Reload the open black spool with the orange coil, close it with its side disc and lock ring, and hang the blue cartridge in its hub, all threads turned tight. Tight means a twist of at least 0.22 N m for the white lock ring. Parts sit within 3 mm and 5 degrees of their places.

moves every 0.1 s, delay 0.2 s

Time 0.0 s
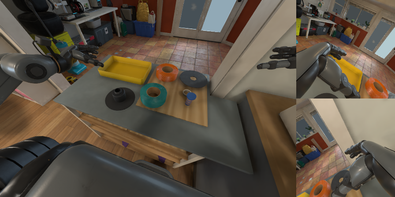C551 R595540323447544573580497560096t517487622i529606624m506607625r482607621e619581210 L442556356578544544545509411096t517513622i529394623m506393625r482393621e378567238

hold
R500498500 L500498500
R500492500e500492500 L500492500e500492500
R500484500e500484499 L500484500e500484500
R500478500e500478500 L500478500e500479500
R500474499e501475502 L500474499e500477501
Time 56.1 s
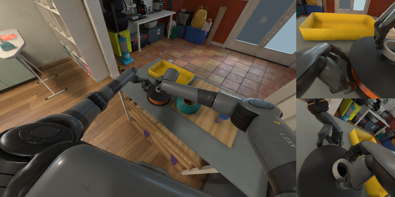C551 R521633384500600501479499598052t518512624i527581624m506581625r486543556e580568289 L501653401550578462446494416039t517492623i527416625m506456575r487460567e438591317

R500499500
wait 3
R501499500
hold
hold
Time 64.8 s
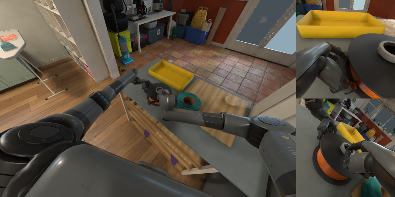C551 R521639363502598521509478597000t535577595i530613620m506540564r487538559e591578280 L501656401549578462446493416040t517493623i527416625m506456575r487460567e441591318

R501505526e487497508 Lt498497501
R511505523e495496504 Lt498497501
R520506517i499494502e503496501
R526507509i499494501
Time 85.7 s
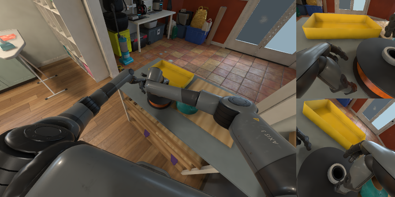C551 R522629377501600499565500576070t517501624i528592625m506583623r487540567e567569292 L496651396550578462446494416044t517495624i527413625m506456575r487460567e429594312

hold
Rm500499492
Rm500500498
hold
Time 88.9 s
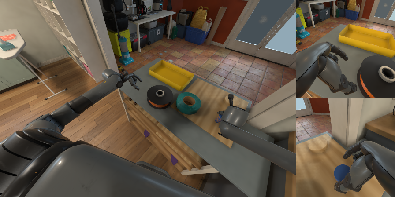C551 R618630326506584555598506480044t517505623i527587625m506544575r487540567e625566226 L481627385563577489492493401044t517495624i527413625m506456575r487460567e399593289

R499506500
R498512500t500502500i500497500
R498514500t500508500i499491500e497513501
R499511500t500511500i499488500e497513499
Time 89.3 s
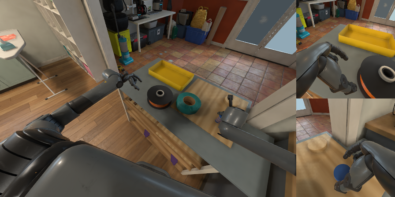C551 R618632326506584554598506479044t517505623i527587625m506544575r487540567e625567226 L481627385563577489492493401044t517495624i527413625m506456575r487460567e399593289

R500508500t500510500i499494500e497511498
R500505500t500507500i500495500e497509498
Rt500498500
Rt500503500i499489499m500500498r500500498
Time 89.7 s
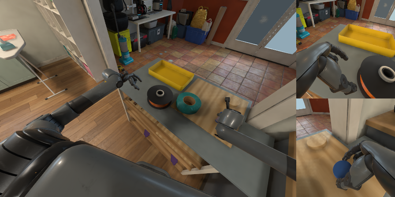C551 R618636326506584554598506479030t517515624i526578625m506544575r487540567e624571226 L481627385563577489492493401044t517495624i527413625m506456575r487460567e399593289

R500502500t501511499i499482497m500500497r500500497
Rt501516498i499483496
Rt501521497i498481496m500500497r500500497
Rm500500497r500500497
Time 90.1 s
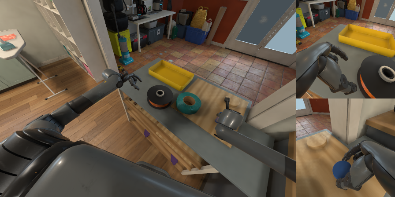C551 R618636326506583555598506479030t517513624i526574625m506544573r487540565e623573225 L481627385563577489492493401044t517495624i527413625m506456575r487460567e399593289

Rm500500497
Rt503520497m500500497r500500497
R500500499t503518498i499482496m500500497r500500497e498505498
R500496499t503516498i499483496m500500497e498506496
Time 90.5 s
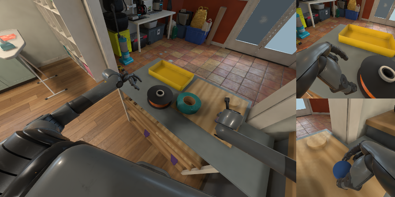C551 R618636326506583555598506479029t516514624i526574625m506544569r487540562e623573225 L481627385563577489492493401044t517495624i527413625m506456575r487460567e399593289

R501491500t503515498i499484496m500500497r500501497e499503496
R501483500t503514498i499486497m500500497
R499477500t503513498i499487497
R496473502m500501498r500501499
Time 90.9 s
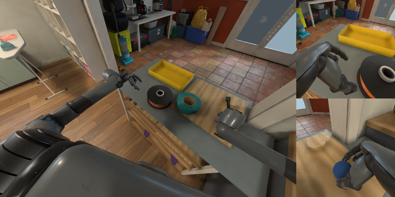C551 R618633326506584554598506479029t516514624i526574625m506544566r487541558e623574224 L481627385563577489492493401044t517495624i527413625m506456575r487460567e399593288

R492473505500498500500t503514498
R485477509500496500500t503516498i499486497r500501499
R476482513500495500500t503518498i499484497e499501515
R467487518500493500500i499483496e497506521
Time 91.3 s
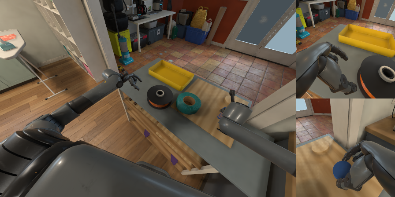C551 R615622327505584555598506481030t516513623i526574625m506545563r487542557e624571224 L481627385563577489492493401044t517495624i527413625m506456575r487460567e399593289

R460492521500492500500e493512527
R456495523500491500500t503516498i499484496e490516529
R455496524500490500500e489514530
R455496524500490500500t503514498i499485497e487512531
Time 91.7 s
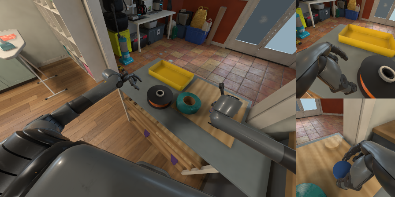C551 R600617335499584555599506492029t516514623i526574625m506545563r486543556e622573232 L481627385563577489492493401044t517495624i527413625m506456575r487460567e399593289

R454496523501490500500i499486497e485510532
R455496523501490500500t503515498i499485497e484509531
R455496524500489501500t503516498e482507531
R454496524500489501500e481505531
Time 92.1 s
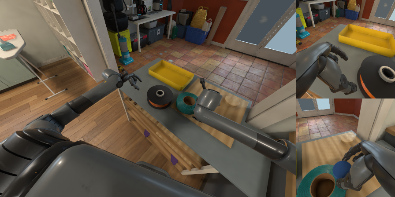C551 R580616345492584554600506506030t516514623i526574625m506545563r486543556e616579246 L481627385563577489492493401044t517495624i527413625m506456575r487460567e399593289

R454496524500490500500t503517498i499484497e479504531
R455496523500490500500e478503530
R455496524501490500500e477500529
R455496524501490500500t503515498i499485496e475499528
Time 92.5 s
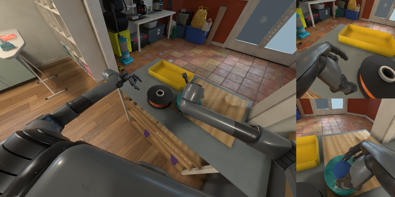C551 R560615355483584552597506521029t516514623i526574625m506545563r486543556e608582260 L481627385563577489492493401044t517495624i527413625m506456575r487460567e399593289

R455496523500490501500t503514499i499486497e474498526
R455497523500490501500t503513499i499487497e474497525
R457497523500490500500e473496523
R462500520501491500500t503516498i499486497e475497519
